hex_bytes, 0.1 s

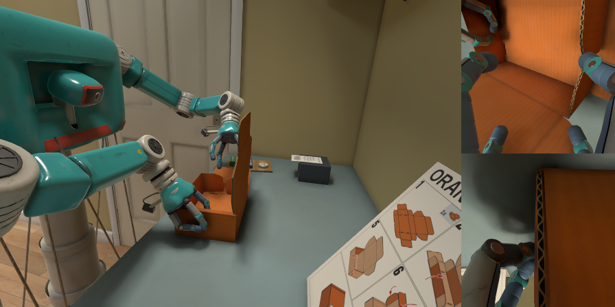R -61 337 484, 60 79 -9, 66 -44 61, 9, tips 0 -9 121, 15 0 119, 0 13 121, -11 0 122. L 1 247 695, -2 76 -65, -55 54 64, 99, tips 0 56 123, 56 0 123, 0 -56 123, -56 0 123. Base. Camera 373, 1 30 95, 100 -2 0

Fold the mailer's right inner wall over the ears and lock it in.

800800800800800800FFF80080080080080080080080080080080080081F7F77FC8538957F336A800800800800800800800800800800800800800800800
